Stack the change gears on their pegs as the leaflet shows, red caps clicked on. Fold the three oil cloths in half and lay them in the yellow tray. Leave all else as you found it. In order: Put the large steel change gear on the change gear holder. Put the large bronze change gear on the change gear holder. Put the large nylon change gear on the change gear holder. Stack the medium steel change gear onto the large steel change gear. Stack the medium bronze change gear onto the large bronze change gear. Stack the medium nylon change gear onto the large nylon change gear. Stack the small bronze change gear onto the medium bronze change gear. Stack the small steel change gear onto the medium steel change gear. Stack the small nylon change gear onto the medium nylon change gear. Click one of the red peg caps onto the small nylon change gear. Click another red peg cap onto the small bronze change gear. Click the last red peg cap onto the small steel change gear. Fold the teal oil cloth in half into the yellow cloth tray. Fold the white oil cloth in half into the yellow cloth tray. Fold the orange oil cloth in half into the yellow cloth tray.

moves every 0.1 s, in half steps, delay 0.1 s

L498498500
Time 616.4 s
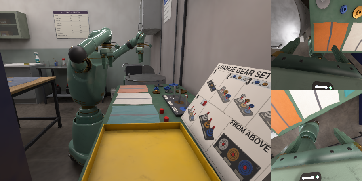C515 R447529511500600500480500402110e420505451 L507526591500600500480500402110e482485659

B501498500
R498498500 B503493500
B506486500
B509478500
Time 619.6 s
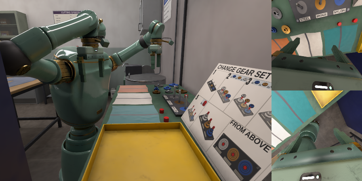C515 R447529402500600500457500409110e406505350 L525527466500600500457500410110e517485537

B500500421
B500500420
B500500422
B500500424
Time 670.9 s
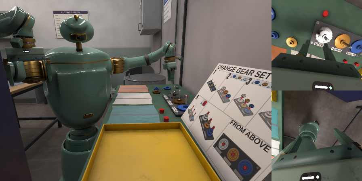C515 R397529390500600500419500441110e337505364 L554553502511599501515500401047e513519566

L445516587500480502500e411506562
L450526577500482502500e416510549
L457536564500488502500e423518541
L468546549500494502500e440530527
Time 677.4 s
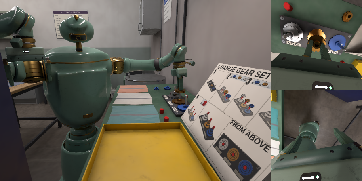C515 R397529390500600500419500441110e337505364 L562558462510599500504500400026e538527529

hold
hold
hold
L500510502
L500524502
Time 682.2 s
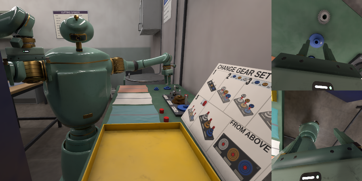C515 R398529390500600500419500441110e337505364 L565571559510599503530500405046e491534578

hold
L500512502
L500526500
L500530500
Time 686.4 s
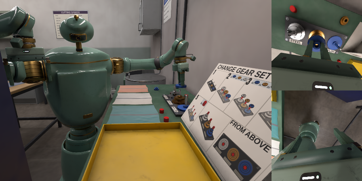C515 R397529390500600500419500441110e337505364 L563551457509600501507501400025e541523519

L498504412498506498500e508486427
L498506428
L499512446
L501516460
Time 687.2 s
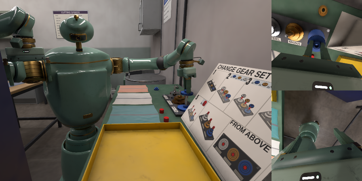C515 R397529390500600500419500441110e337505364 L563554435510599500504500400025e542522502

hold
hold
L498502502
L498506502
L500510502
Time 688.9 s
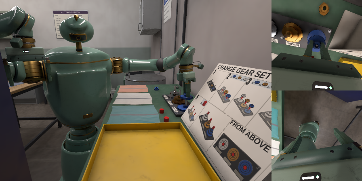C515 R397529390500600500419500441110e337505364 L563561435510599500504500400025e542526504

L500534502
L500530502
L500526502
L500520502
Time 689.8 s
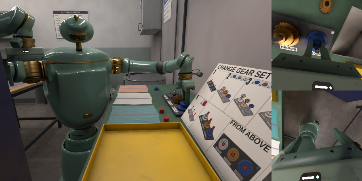C515 R397529390500600500419500441110e337505364 L563569435510599500504500400025e542530505

hold
hold
hold
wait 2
L498466500
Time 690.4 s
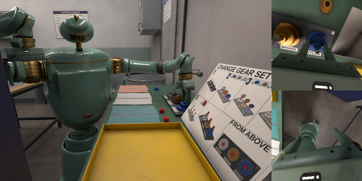C515 R397529390500600500419500441110e337505364 L563569435510599501504500400046e542530505

L500436500
L512424501
L528436502
L558466501
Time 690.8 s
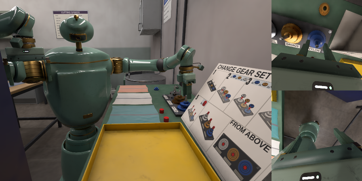C515 R397529390500600500419500441110e337505364 L565557435510599501504500400046e542523502

L585498503e497512466
L589524504
L581536503
L562542503
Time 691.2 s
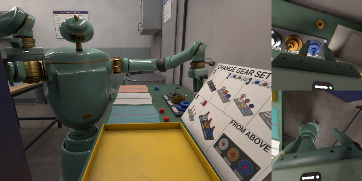C515 R398529390500600500419500441110e337505364 L582558435509600501504501400046e541526494

L546548502
L540554503
L534552503
L520532502
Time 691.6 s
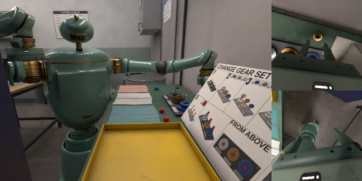C515 R397529390500600500419500441110e337505364 L592568436509600501504501400046e540530489

hold
L500502500
hold
L500502502
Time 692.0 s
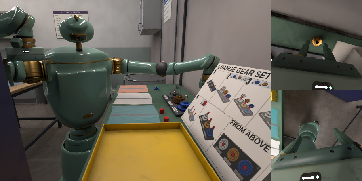C515 R397529390500600500419500441110e337505364 L593571436510599501504500400046e540530488

L502514500
L502526498
L502532496
L500530498
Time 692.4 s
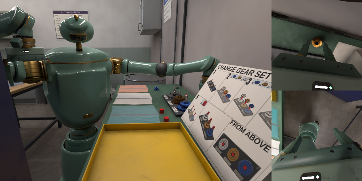C515 R397529390500600500419500441110e337505364 L594575435510599501504500400046e540532488

L500524500
L500514500
L500508500
L498502500
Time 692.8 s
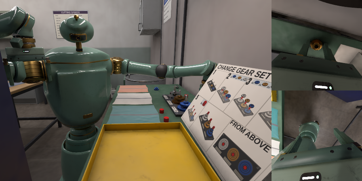C515 R397529390500600500419500441110e337505364 L594580435510599501504500400046e539534488

hold
hold
hold
L500498502500500500468
hold
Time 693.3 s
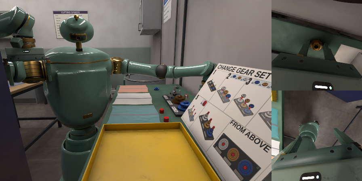C515 R397529390500600500419500441110e337505364 L594580435510599501504500400046e539534488

hold
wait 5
L498496500
hold
hold
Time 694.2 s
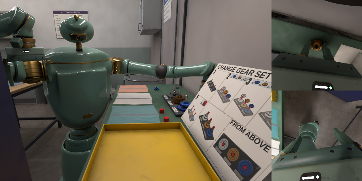C515 R398529390500600500419500441110e337505364 L594580435510599501504500400039e539534488

hold
L500498502500500500510
L500498502500500500507
hold
hold
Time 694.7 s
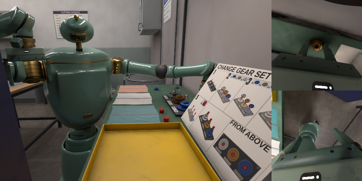C515 R397529390500600500419500441110e337505364 L594580435510599501504500400046e539534488

L498496500
L496492500
L496492500
hold
hold
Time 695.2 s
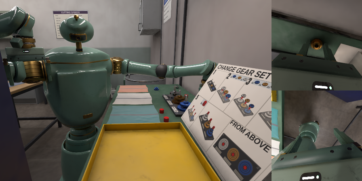C515 R397529390500600500419500441110e337505364 L593579435510599501504500400046e540534489

L500498502500500500468
hold
hold
hold
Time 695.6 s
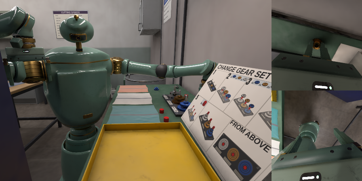C515 R397529390500600500419500441110e337505364 L593578435510599501504500400024e540534489

hold
hold
L496470502
L496440502
L494426503
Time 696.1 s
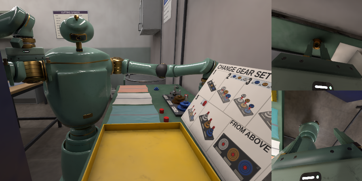C515 R398529390500600500419500441110e337505364 L593573435510599501504500400024e540531489

L494428504
L495428506
L491428509
L476436520
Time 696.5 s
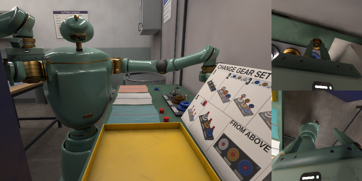C515 R398529390500600500419500441110e337505364 L592557437510599501504500400024e540524489

L461444533498500500500
L444464551
L429484564
L422496569
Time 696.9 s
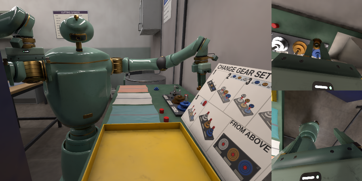C515 R398529390500600500419500441110e337505364 L581549446512599500504499400024e542522506

L423500567
L433506558
L446510547
L457514536
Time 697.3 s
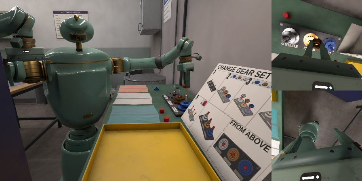C515 R397529390500600500419500441110e337505364 L567550458511599500504499400024e540522523

L466516529
L479510516
hold
L498500500
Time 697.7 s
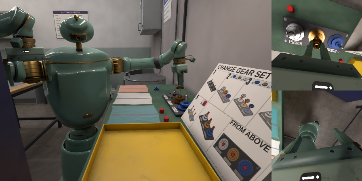C515 R397529390500600500419500441110e337505364 L562553462510599500504500400024e538522529

hold
hold
L498502500
L498508500
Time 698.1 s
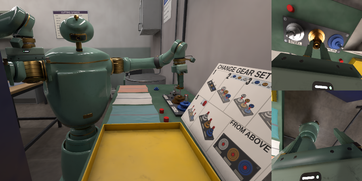C515 R397529390500600500419500441110e337505364 L562553462510599500504500400024e538523529

L498510500
L498510500
L498510500
L498510500
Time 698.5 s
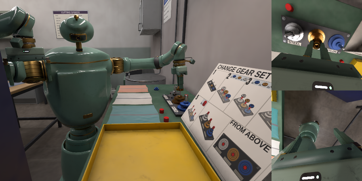C515 R397529390500600500419500441110e337505364 L562555462511599500504499400024e538523529

L498512502
L498510502
hold
hold
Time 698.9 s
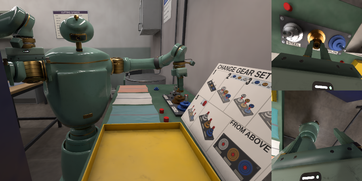C515 R397529390500600500419500441110e337505364 L562558462511599500504499400024e538524530

hold
L498516502
L498532502
L496530502
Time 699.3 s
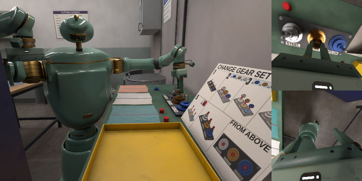C515 R397529390500600500419500441110e337505364 L562561462511599500504499400024e538525530

L496518502
hold
L498502502
hold
hold
